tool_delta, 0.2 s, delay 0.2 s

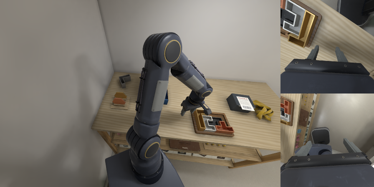R 469 306 -110, 0 100 0, 36 0 -93, 110. L 294 604 350, 1 100 -1, -96 1 -28, 57. Base. Head 69 50. Camera 1569, 0 77 64, 100 0 0

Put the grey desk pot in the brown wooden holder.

R500500500 L462598490500499450500 B500500500
